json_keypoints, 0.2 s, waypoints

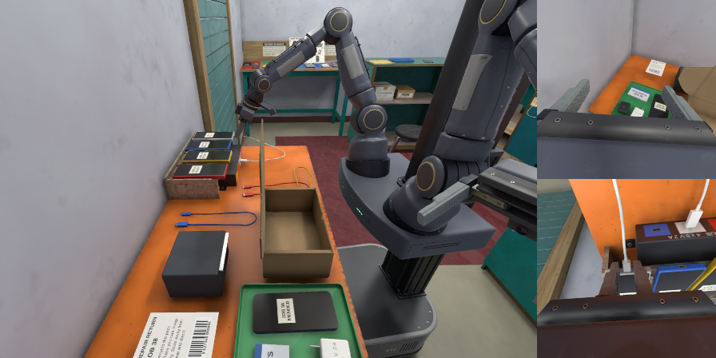R 542 -328 91, 44 -6 -89, 14 99 0, 21. L 303 473 278, 91 25 -33, 25 -97 -6, 110. Base. Camera 549 621 487, -11 -83 -55, -99 14 -1
{"right": {"points": [489.1, -320.5, 198.0, 539.3, -348.4, 90.6, 545.1, -307.9, 90.6]}, "left": {"points": [193.8, 443.4, 317.4, 318.9, 410.6, 273.9, 286.9, 536.4, 281.1]}, "base": [0.0, 0.0, 0.000]}

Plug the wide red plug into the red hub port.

{"right": {"points": [483.9, -315.9, 212.8, 532.8, -353.3, 105.4, 541.6, -293.0, 105.7]}, "left": {"points": [193.7, 443.3, 317.4, 318.9, 410.5, 274.0, 286.8, 536.3, 281.2]}, "base": [0.5, -0.1, 0.000]}
